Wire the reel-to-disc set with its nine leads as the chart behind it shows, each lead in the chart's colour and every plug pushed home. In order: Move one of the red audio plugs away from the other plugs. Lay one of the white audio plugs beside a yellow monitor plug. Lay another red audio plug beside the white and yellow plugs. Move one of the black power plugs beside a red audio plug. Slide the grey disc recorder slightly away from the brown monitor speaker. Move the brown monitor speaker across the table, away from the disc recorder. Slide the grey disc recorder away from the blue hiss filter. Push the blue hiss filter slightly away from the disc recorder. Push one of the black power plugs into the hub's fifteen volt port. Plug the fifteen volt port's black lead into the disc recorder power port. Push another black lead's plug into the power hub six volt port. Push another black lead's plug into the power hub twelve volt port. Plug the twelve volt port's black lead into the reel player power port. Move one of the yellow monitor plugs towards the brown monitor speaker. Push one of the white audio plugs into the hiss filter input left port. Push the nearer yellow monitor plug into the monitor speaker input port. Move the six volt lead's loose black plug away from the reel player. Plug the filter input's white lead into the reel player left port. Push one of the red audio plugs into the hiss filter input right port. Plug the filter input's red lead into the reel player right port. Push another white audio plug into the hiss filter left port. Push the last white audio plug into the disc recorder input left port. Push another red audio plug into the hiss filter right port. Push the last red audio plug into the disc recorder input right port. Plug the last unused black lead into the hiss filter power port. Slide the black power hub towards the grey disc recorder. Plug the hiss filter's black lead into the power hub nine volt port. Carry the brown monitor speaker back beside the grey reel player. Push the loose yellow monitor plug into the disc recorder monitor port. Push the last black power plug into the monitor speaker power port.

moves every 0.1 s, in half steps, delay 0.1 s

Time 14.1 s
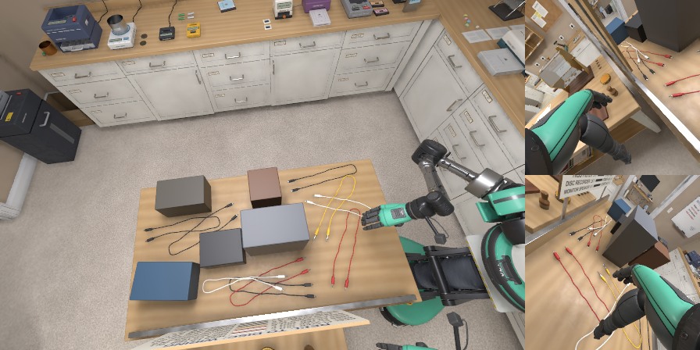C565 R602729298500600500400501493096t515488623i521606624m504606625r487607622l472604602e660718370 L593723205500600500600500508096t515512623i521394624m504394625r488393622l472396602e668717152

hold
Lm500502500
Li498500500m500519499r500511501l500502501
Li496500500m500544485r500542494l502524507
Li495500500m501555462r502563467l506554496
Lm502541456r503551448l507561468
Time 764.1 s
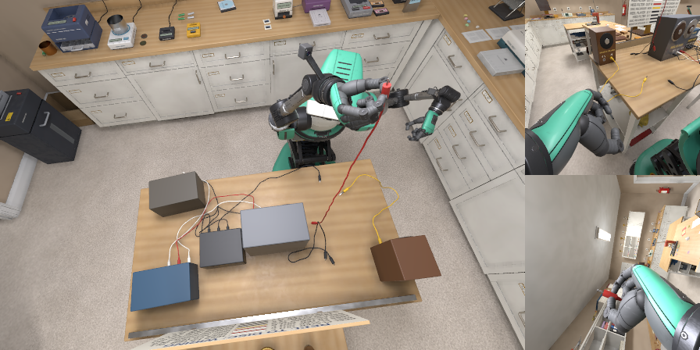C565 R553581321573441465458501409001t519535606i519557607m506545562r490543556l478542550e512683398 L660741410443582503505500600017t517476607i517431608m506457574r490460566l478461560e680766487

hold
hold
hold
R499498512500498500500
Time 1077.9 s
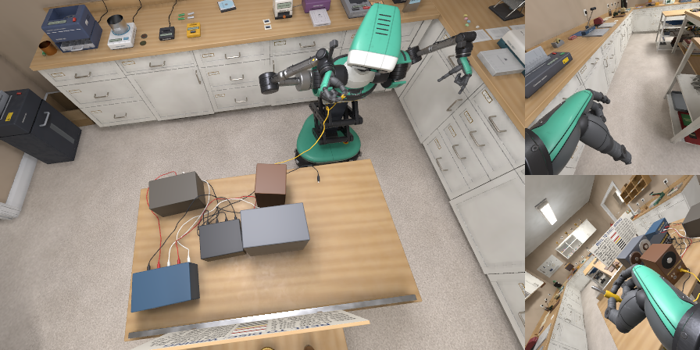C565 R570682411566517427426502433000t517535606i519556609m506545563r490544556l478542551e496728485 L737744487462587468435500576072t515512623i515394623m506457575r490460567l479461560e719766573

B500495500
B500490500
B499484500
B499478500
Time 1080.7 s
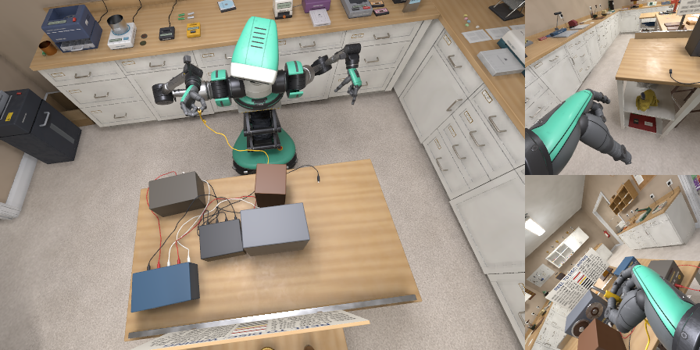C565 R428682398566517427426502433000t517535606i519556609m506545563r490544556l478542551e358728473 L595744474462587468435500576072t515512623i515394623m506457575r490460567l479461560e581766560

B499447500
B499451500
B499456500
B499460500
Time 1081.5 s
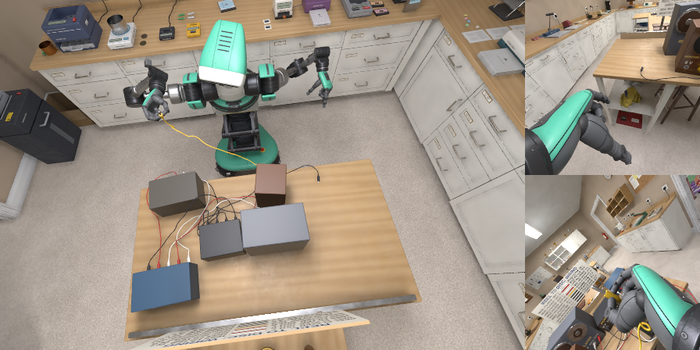C565 R391682395566517427426502433000t517535606i519556609m506545563r490544556l478542551e318728469 L558743471462587468435500576072t515512623i515394623m506457575r490460567l479461560e541766557

B500484500
B500489500
hold
hold
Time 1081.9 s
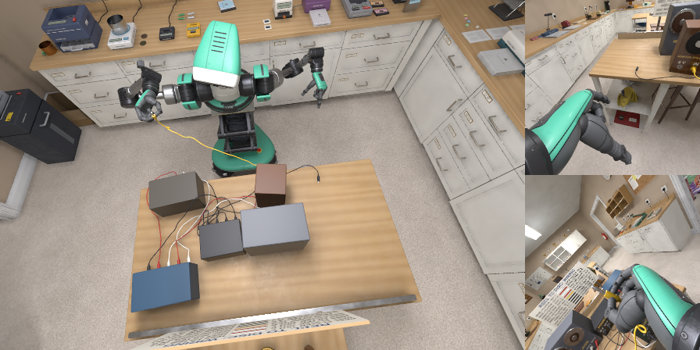C565 R386682394566517427426502433000t517535606i519556609m506545563r490544556l478542551e313728469 L553744470462587468435500576072t515512623i515394623m506457575r490460567l479461560e536766556

hold
hold
hold
hold
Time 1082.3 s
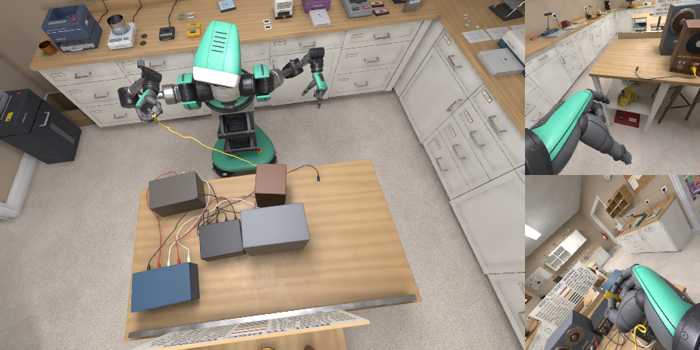C565 R387682394566517427426502433000t517535606i519556609m506545563r490544556l478542551e313728469 L553744470462587468435500576072t515512623i515394623m506457575r490460567l479461560e536766556

hold
hold
hold
hold
hold
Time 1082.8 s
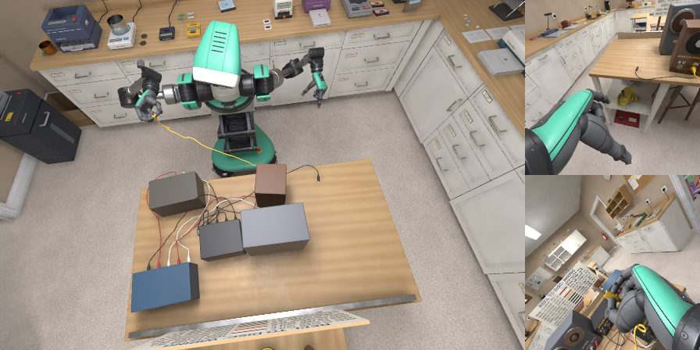C565 R387682394566517427426502433000t517535606i519556609m506545563r490544556l478542551e313728469 L553744470462587468435500576072t515512623i515394623m506457575r490460567l479461560e536766556

hold
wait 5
Rt504515492i503485489
hold
hold
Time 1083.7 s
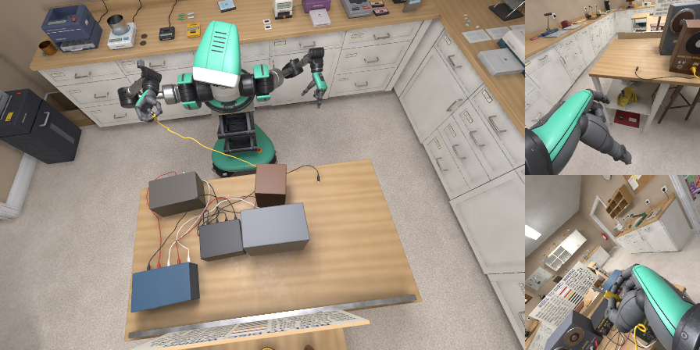C565 R387682394566517427426502433000t517535606i519556609m506545563r490544556l478542551e313728469 L553744470462587468435500576072t515512623i515394623m506457575r490460567l479461560e536766556

R496512502503502503500
R494530501509506505500
R487552499517508508500
R482570499525512511500
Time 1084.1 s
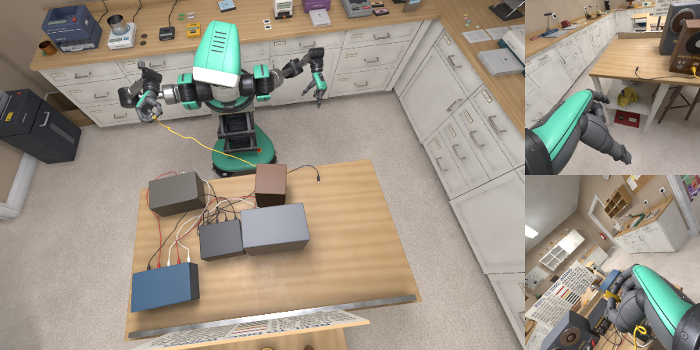C565 R386686394564522426424503435000t518535606i518556608m506545563r490544556l478542551e312729469 L553744470462587468435500576072t515512623i515394623m506457575r490460567l479461560e536766556

R478582501528514514500t503516491i504484489
R480586500528514514500t503519489i504482487
R480586500530514513500t503521487i505480485
R478586499531514511500t503523485i505478483
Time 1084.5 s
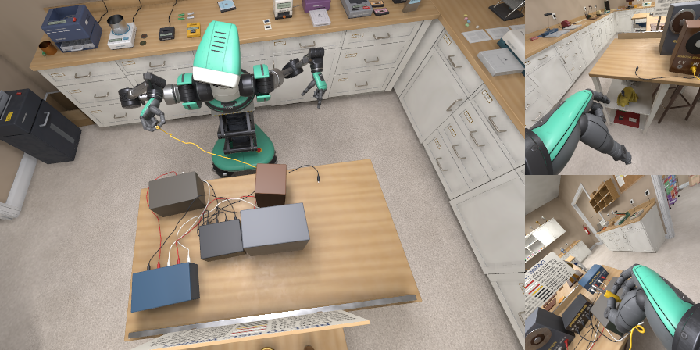C565 R381704394554541427418507444000t518535606i519556608m506545563r490544556l478542551e312732470 L553744470462587468435500576072t515512623i515394623m506457575r490460567l479461560e536766556

R477586497531512511500t504525483i506477481
R475584493531512511500
R472582491533510510500
R468582488533510510500
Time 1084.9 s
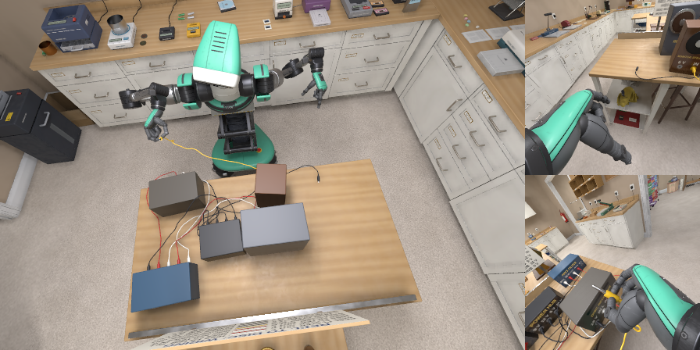C565 R376720394545558432413511452000t518535606i518556608m506545563r490544556l478542551e311733471 L553744470462587468435500576072t515512623i515394623m506457575r490460567l479461560e536766556

R468582486533510510500t503523485i505478483
R467580484533510510500t502519489i504482487m500501499r500500499
R469580483534508507500t503521486i505480484
R469580483534508507500t502519488i504482486
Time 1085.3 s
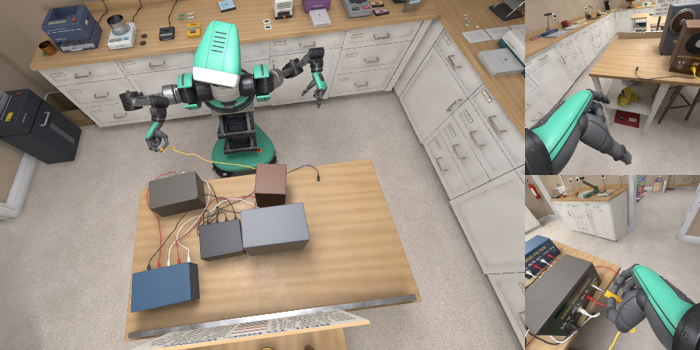C565 R369738391536575445409516461000t518535606i519556608m506545563r490544556l478542551e311735470 L553744470462587468435500576072t515512623i515394623m506457575r490460567l479461560e536766556

R469580483533508505500t502515491i503485489e504502489
R470580481532508503500t502517491i504484489e505500487
R475578474530506500500t502518490i504483488e506500480
R483578466531504497500t502519489i504482487m500499501e509500470
